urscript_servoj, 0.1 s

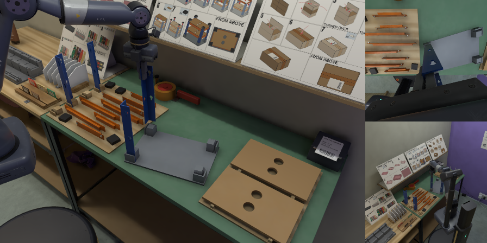R joints 8 41 58 0 81 -45, 600 -73 286, 0 -1 -100, 61 -80 1, 3. Torso joints 541. Base. Camera 207 -949 817, 43 66 -62, 84 -54 2
servoj([0.1322, 0.7115, 1.0136, -0.0053, 1.4113, -0.7828])
rq_move(248)
set_torso([0.541])
set_base([0.000, 0.000, 0.0000])

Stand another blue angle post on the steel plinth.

servoj([0.1368, 0.7144, 1.0115, -0.0068, 1.4100, -0.7826])
rq_move(255)
